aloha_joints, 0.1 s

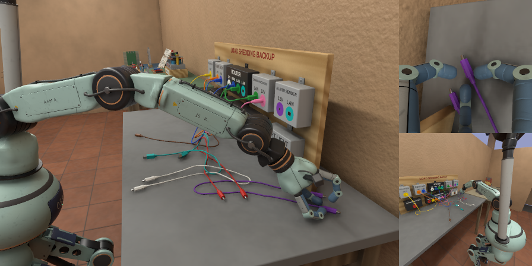R joints 28 62 42 17 23 165, 737 -402 12, 63 -28 -72, -66 29 -69, 27, tips 0 -22 133, 18 11 132, -18 10 133. Torso joints 171. Base. Camera 319 -869 424, 22 91 -35, 97 -25 -4
[0.497, 1.087, 0.728, 0.293, 0.402, 2.881, 0.19, 0.000, -0.022, 0.133, 0.018, 0.011, 0.132, -0.018, 0.010, 0.133, 0.171, 0.000, 0.000, 0.000]

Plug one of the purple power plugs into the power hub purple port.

[0.497, 1.092, 0.726, 0.295, 0.398, 2.880, 0.12, 0.000, -0.016, 0.133, 0.014, 0.009, 0.132, -0.013, 0.008, 0.133, 0.171, 0.000, 0.000, 0.000]
